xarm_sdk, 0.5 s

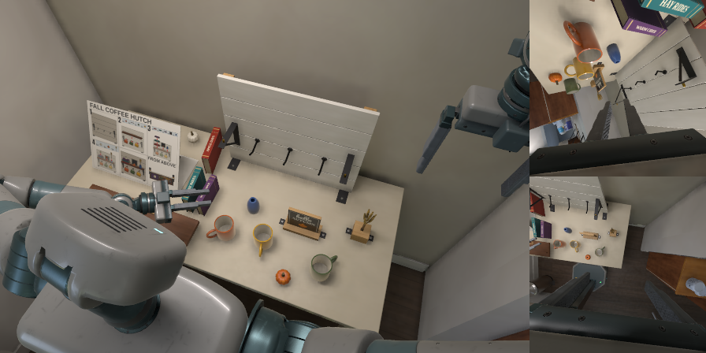R 439 -411 708, 0 0 -100, 0 -100 0, 128. L 472 185 234, 58 -76 -30, 81 54 21, 29. Base. Camera 13 -217 1200, 52 22 -83, 36 -93 -2
right.set_servo_cartesian([439.5, -411.4, 708.0, -179.9, 0.1, 0.0])
right.set_gripper_position(850)
left.set_servo_cartesian([471.7, 185.1, 234.2, 145.8, 68.5, 91.4])
left.set_gripper_position(192)
base.move(0.0, 0.0, 0.0)

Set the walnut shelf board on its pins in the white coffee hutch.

right.set_servo_cartesian([439.2, -411.4, 708.0, -179.9, 0.1, 0.0])
left.set_servo_cartesian([404.9, 299.0, 194.4, 223.4, 73.1, 194.3])
